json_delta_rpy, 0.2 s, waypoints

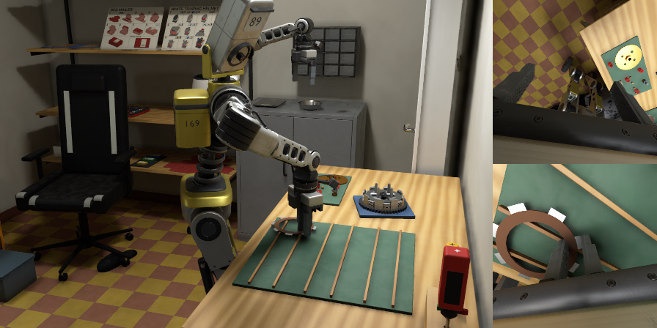R 231 -356 28, 0 0 -100, 34 -94 -1, 20. L 378 332 351, 0 0 -100, 35 -94 0, 110. Base. Camera -76 -1640 640, 11 95 -30, 99 -12 -1

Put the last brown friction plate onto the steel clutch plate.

{"right": {"position": {"x": 0.3, "y": -1.0, "z": 2.9}, "rotation": {"roll": -0.3, "pitch": 0.0, "yaw": 0.0}, "grip": 0.09}, "left": {"position": {"x": 0.3, "y": -0.4, "z": 0.2}}}
